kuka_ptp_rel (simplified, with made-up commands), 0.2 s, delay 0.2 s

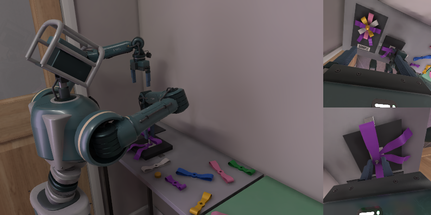R joints 101 6 -106 86 -78 76 -6, 441 40 75, 1 1 -100, -99 12 -1, 26. L joints 124 28 -104 69 -63 103 -139, 522 181 316, 0 0 -100, 0 -100 0, 110. Torso joints 405. Base. Camera -333 -920 689, 63 69 -35, 73 -68 -4

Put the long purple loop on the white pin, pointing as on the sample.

R: PTP_REL {A1 -0.47, A2 -0.11, A3 -0.31, A4 -0.05, A5 -0.43, A6 -0.41, A7 0.11}
R: GRIP(20.1)
